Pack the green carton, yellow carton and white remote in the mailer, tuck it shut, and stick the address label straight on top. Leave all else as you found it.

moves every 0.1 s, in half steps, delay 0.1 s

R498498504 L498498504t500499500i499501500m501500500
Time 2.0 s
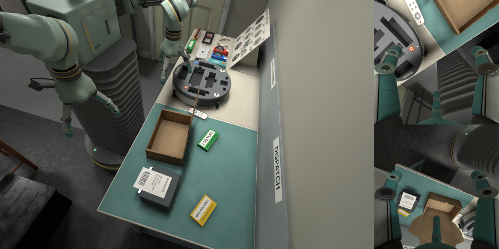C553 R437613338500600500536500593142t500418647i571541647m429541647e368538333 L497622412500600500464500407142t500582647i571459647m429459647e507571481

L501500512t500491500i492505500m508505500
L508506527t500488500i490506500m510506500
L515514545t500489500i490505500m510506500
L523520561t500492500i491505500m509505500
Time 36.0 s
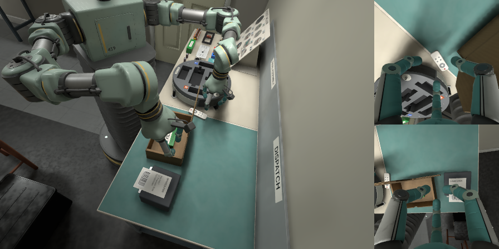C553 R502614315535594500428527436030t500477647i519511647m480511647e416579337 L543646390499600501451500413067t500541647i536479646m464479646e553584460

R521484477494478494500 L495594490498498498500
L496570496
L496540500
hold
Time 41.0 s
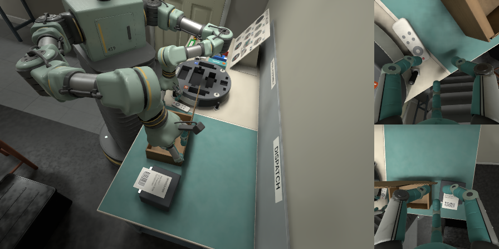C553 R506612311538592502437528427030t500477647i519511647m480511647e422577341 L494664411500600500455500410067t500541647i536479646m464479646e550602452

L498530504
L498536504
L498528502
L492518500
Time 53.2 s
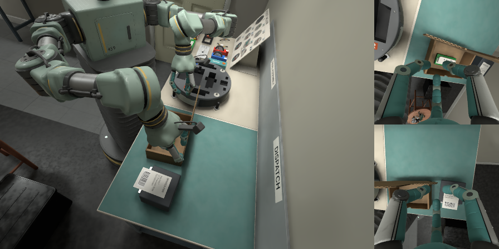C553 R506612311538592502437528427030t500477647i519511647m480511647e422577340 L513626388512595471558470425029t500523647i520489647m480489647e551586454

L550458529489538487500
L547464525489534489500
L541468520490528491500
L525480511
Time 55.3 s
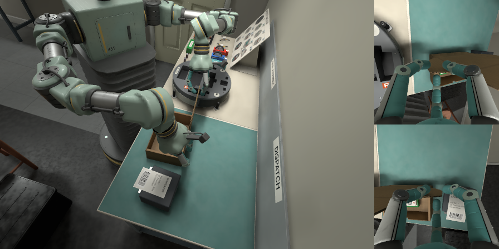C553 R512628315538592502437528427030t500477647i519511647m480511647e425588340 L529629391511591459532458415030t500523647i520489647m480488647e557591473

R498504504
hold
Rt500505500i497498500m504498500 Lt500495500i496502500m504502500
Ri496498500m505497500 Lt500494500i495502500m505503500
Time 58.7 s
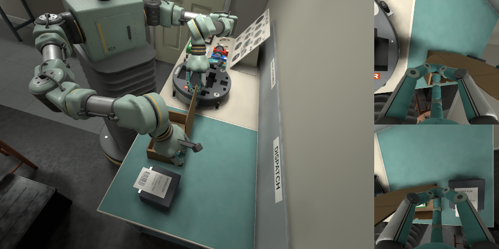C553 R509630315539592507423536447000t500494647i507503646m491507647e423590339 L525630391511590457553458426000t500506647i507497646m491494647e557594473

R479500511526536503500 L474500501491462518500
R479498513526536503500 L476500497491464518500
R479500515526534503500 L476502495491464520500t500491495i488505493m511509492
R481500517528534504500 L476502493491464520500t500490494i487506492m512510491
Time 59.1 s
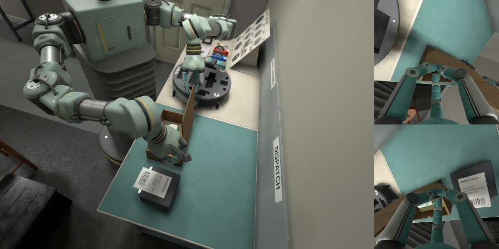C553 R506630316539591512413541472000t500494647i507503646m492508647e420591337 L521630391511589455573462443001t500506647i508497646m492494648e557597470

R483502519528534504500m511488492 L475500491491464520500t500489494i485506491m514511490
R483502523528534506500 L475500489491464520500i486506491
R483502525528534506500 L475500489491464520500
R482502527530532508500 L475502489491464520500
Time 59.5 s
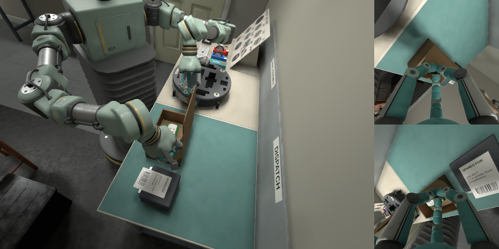C553 R503631319540590519409541499000t500494647i507502646m493508646e416594336 L517631390511588453588470464000t500506646i507497646m491494647e556600467

R483504525530532508500 L477504487491464520500t500490494
R484504527530532508500 L477504487491464522500
R484504527527534510500 L479504487491466522500
R486504527527532510500m512489491 L481504487491466522500
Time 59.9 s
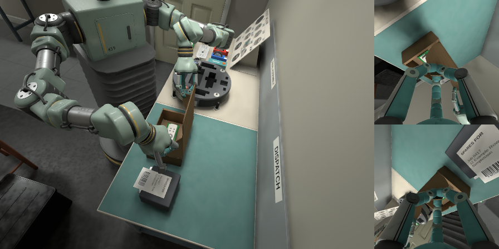C553 R500632322541587526410534525000t500494647i507503646m492507647e413597334 L513632387511586451597481487001t500506646i507497646m490493648e554604462

R489504525527532512500e500526500 L481506485491466522500m515512490e491516481
R491506525527532512500 L483506485493466522500m517511489e493514484
R493506526527532512500 L483506485493466524500i487506492m517511489e493510486
R495506526527532512500 L485504483493466524500e495508488
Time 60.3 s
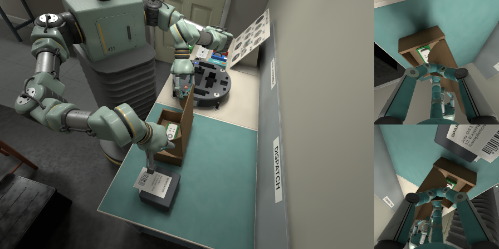C553 R498632326541585532416522549001t500494647i507502646m491508647e411601334 L511633385511585449599494510001t500506646i507498645m490493648e553607459

R495506526527530514500 L485508485493468522500e495506488
R491510524525526513500 L483510489493474518500e497508490
R485514521521520511500 L476518495493484512500e496514492
R475526517516506509500m514489490 L468528502494496506500e494520494
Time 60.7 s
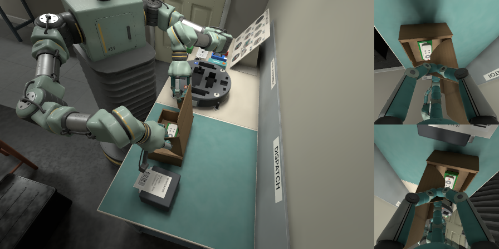C553 R496634330541583537425507566002t500494646i507502646m490509648e410604334 L508634383510584447595507530002t500506646i507497645m489492649e552607457

R467536512510496505500 L465538508496506498500e498518498
R469546508504488500500 L471548508498512496500e500516504
R480550505498488494500 L484552507500512494500
R494552502496488492500 L500552504500510494500
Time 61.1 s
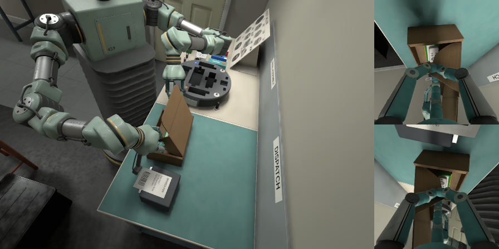C553 R491640331539582542425502566002t500494646i507502646m490510648e405609333 L502641384510583445596507527002t500505645i506497645m489491649e551608455

R510550499496490492500 L514550501500510496500
R522536497498492494500 L524534495
R530516496 L530516494
R524504499 L524504495
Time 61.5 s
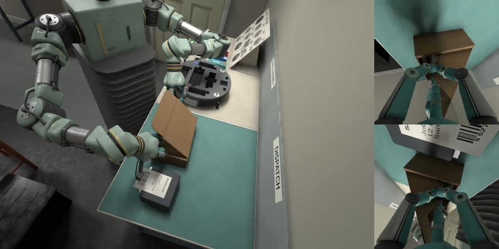C553 R492648330541581542422508562002t500494646i506503646m490510648e405614334 L504648384509583445597504523002t500506646i506497645m490491649e552613458

Rm515487490
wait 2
Ri488494492
Rt500506496i492497495m511490493
Rt500496499i501502499m502495497
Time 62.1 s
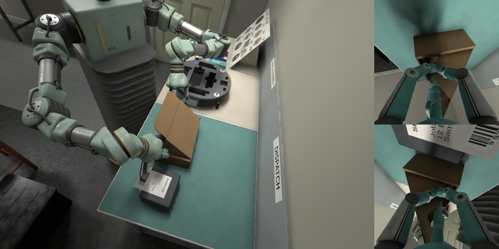C553 R495648329541581542422508562002t500494646i506503646m490510648e408614334 L507648383509583445597504523002t500506646i506497645m490491649e553614460

Rt500490500i508505501m497498498 L500498500500500500500
Rt500490501i508506502m496499499
Rt500493501i507507502m496499499
Ri504504501m497500500
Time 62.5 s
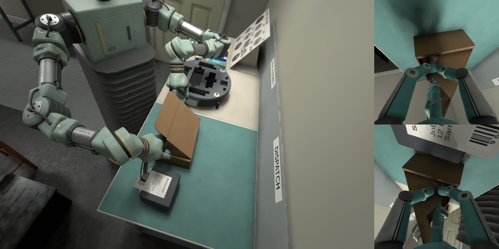C553 R495649329541581542421508561015t500484647i513507646m487508646e408614334 L507648383510583446597504523002t500506646i506497645m490491649e553613460

Ri501501500m499500500
R496496502t500496500i503502500m497502500
R488494503t500494500i505502500m495503500
R478492507
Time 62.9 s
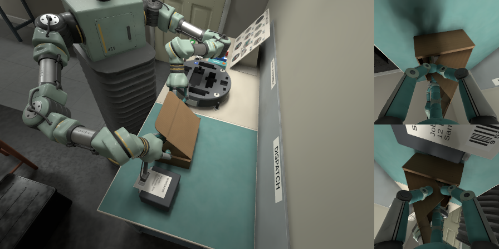C553 R495649329541581542421508561021t500481647i516510647m484509646e408614334 L507648383510583446597504523002t500506646i506497645m490491649e552613460

R468488506
R458484504498498498500i501501500
R447472487493494490500
R440460470487490479500
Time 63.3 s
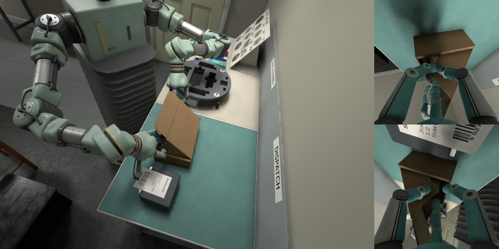C553 R489646330541581542421509561030t500477647i520511647m480511646e402614333 L507648383510583446597504523002t500506646i506497645m490491649e552613460

R438448468482488471500
R441444483480486469500
R447442509478484467500
R456442532480484467500
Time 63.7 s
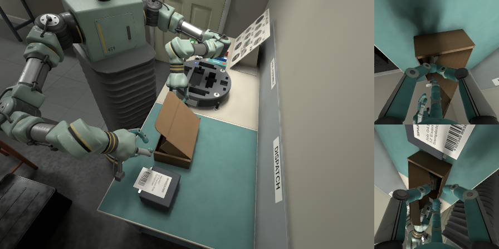C553 R478638325552577536420530552030t500477647i520511647m480511646e388613331 L507648383510583446597504523002t500506646i506497645m490491649e553613460

R467444556480484467500
R478446573480484467500
R495452586478484467500
R509458591480484467500
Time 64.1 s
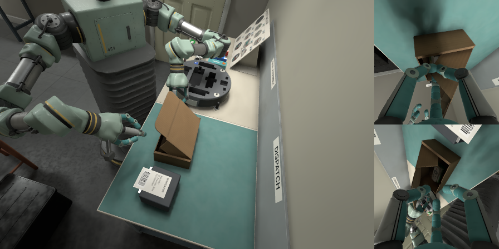C553 R473628335565569532424553539030t500477647i520511647m480511646e374616332 L507648383510583446597504523002t500506646i506497645m490491649e553613460

R523464595480484467500
R532468598480484467500e518540509
R541474594482486467500
R545480585484486471500
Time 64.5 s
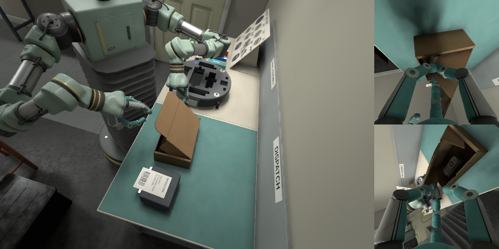C553 R477621352575559530434572523030t500477647i520511647m480511646e372621334 L507648383510583446597504523002t500506646i506497645m490491649e552613460

R540486568485490477500
R533490552489492481500
R518492531
R507496514
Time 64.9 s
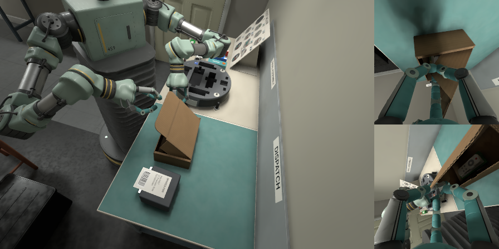C553 R485619363581550530444582513030t500477647i520512647m480511646e379626335 L507648383510583446597504523002t500506646i506497645m490491649e552613460

hold
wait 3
R500498502
R502500502
hold
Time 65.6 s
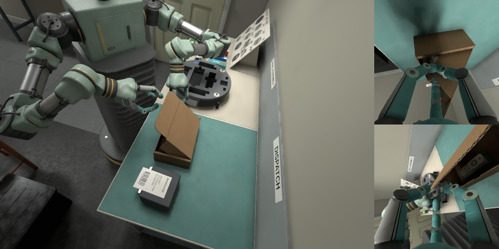C553 R485618364581549530445583512030t500477647i520512647m480511646e380627335 L507648383510583446597504523002t500506646i506497645m490491649e552613460

R502498502498500500500
R500498502
hold
hold
R512500499500500502500
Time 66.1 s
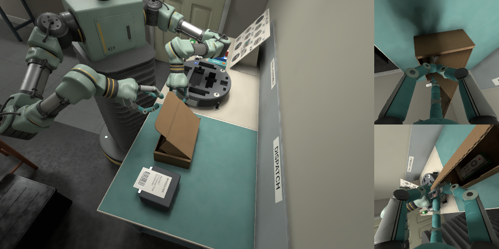C553 R485619364581550530445583512030t500477647i520512647m480511646e380627335 L507648383510583446597504523002t500506646i506497645m490491649e552613460

R524504493502500504500
R533512492
R530520494
R524522497
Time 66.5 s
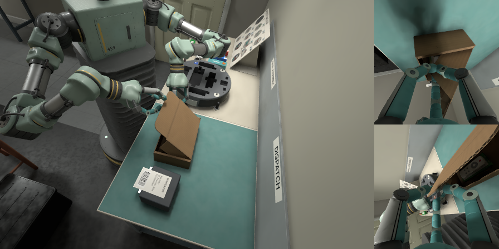C553 R489620363580551531444582512030t500477647i520512647m480511646e383627335 L507648383510583446597504523002t500506646i506497645m490491649e552613460

R518518499
R510510501
hold
hold
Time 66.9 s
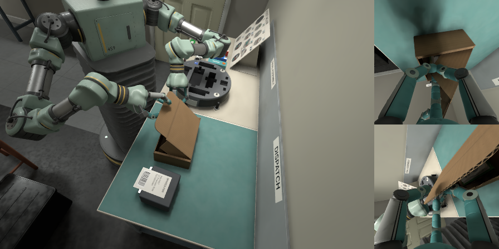C553 R493624362580551531444582512030t500477647i520512647m480511646e386629336 L507648383510583446597504523002t500506646i506497645m490491649e552613460

R500498502t500504500i496498500m503499500
Rt500505500i495497500m504498500
Rt500505500
Rt500505500i495497500m504498500
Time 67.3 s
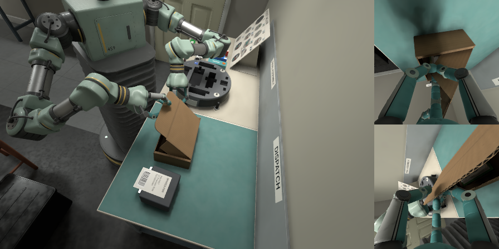C553 R493624362580551530444582512023t500481647i517510647m483510646e386629336 L507648383510583446597504523002t500506646i506497645m490491649e552613460

Rt500505500i495497500m504498500
Rt500505500i495497500m504498500
Rt500505500i495497500m504498500
Rt500505500i495497500m504498500
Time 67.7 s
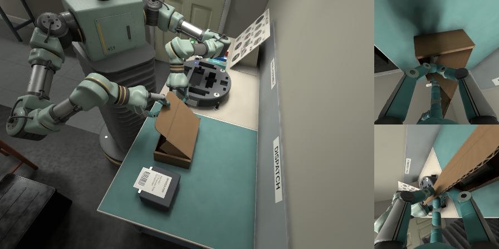C553 R493624362580551530444582512012t500487647i511507647m487508646e386629336 L507648383510583446597504523002t500506646i506497645m490491649e552613460

Rt500505500i494497499m504498500
Rt500500499i494496499m504497500
Rt500499499i494496499m504497500
Rm504497500
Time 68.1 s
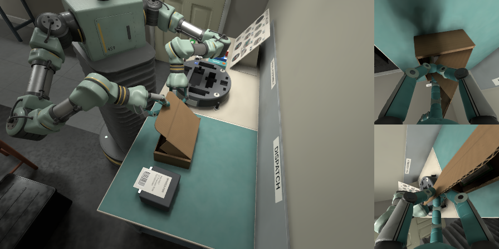C553 R493624362581551530444582513005t500488647i508506648m491505647e386629336 L507648383510583446597504523002t500506646i506497645m490491649e552613460

Rm505497500
Rt500505498i493495496m505498497
Rt500511495i486491490m512494492
Rt500516491i479488484m518490486
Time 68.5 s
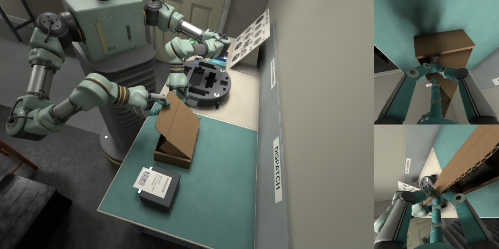C553 R493624362580551530444582512002t500488647i506504648m493503647e386629336 L507648383510583446597504523002t500506646i506497645m490491649e552613460

Rt500516491i479487484
Rm518490487
Rt500515492
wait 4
R498494502
hold
hold
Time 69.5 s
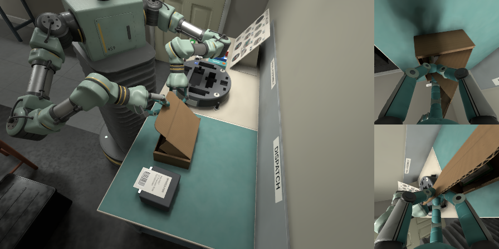C553 R493624362580551530443581512000t500489646i505504647m494503646e386629336 L507648383510583445597504523002t500506646i506497645m490491649e552613460

hold
Lt500492496i489505494m515512490
Lt500499498i497501497m508507493
Lt500508500i505496500m499502497
Lt500511501i508494501m496500498
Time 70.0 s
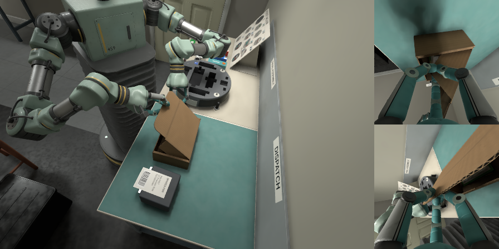C553 R493624362580551530443582512000t500489646i505504647m494503646e386629336 L507648383510583445597504523003t500507645i507497645m489491648e552613460

Li508493502m496500499
Li506494503m496500500
Li502498501m498500500
hold
